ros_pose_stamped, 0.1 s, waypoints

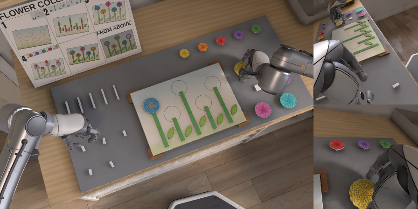R 651 -226 31, 16 24 -96, 85 -53 1, 40, tips 13 12 129, 16 89 131, 7 47 80, -11 44 71. L 484 362 150, -28 -5 -96, -18 98 0, 9, tips 17 -33 122, 18 -69 124, 7 -47 80, -11 -43 71. Base. Camera 250 194 1089, 31 -7 -95, -24 -97 0
right_pose: {position: {x: 0.6510, y: -0.2259, z: 0.0313}, orientation: {x: -0.865, y: -0.480, z: -0.128, w: 0.068}}
right_gripper: {position: 0.0397}
right_thumb: {thumb_x: 0.0128, thumb_y: 0.0123, thumb_z: 0.1288}
right_index: {index_x: 0.0164, index_y: 0.0894, index_z: 0.1306}
right_middle: {middle_x: 0.0066, middle_y: 0.0470, middle_z: 0.0802}
right_ring: {ring_x: -0.0109, ring_y: 0.0435, ring_z: 0.0714}
left_pose: {position: {x: 0.4844, y: 0.3619, z: 0.1495}, orientation: {x: 0.090, y: -0.986, z: 0.013, w: 0.142}}
left_gripper: {position: 0.0090}
left_thumb: {thumb_x: 0.0167, thumb_y: -0.0326, thumb_z: 0.1223}
left_index: {index_x: 0.0180, index_y: -0.0688, index_z: 0.1235}
left_middle: {middle_x: 0.0066, middle_y: -0.0468, middle_z: 0.0802}
left_ring: {ring_x: -0.0108, ring_y: -0.0431, ring_z: 0.0713}
base: {forward: 0.0000, left: 0.0000, turn_left: 0.000}

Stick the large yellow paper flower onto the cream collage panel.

right_pose: {position: {x: 0.6510, y: -0.2259, z: 0.0313}, orientation: {x: -0.864, y: -0.481, z: -0.127, w: 0.070}}
right_gripper: {position: 0.0367}
right_thumb: {thumb_x: 0.0138, thumb_y: 0.0158, thumb_z: 0.1253}
right_index: {index_x: 0.0164, index_y: 0.0864, index_z: 0.1271}
right_middle: {middle_x: 0.0066, middle_y: 0.0471, middle_z: 0.0798}
right_ring: {ring_x: -0.0109, ring_y: 0.0435, ring_z: 0.0715}
left_pose: {position: {x: 0.4844, y: 0.3617, z: 0.1496}, orientation: {x: 0.090, y: -0.986, z: 0.013, w: 0.142}}
left_gripper: {position: 0.0099}
left_thumb: {thumb_x: 0.0171, thumb_y: -0.0331, thumb_z: 0.1224}
left_index: {index_x: 0.0184, index_y: -0.0687, index_z: 0.1239}
left_middle: {middle_x: 0.0072, middle_y: -0.0466, middle_z: 0.0794}
left_ring: {ring_x: -0.0108, ring_y: -0.0441, ring_z: 0.0700}
base: {forward: 0.0000, left: 0.0001, turn_left: 0.000}
